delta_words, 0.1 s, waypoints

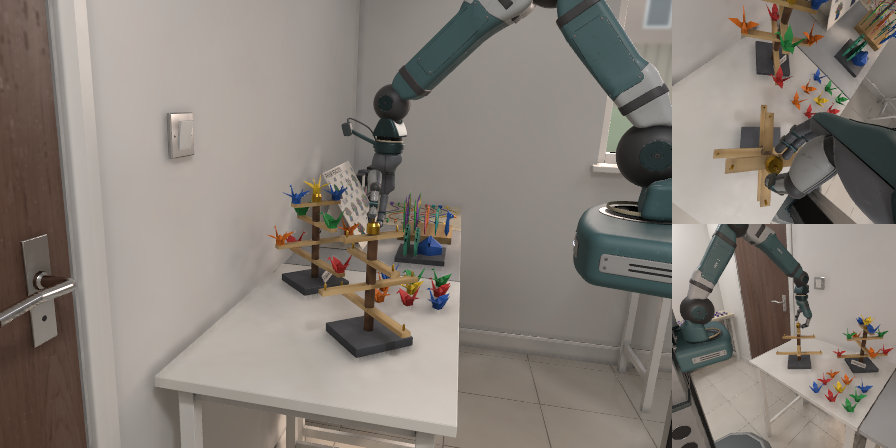R 87 234 1050, -16 80 -58, 18 60 78, 32, tips 15 23 124, 23 70 126, 6 70 125. Base. Camera 506, 1 23 97, 100 -3 0

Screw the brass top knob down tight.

R left 4 tipaway 2 ccw 29 tipleft 2 open 1t500500500i500500500m500500500 B500500500
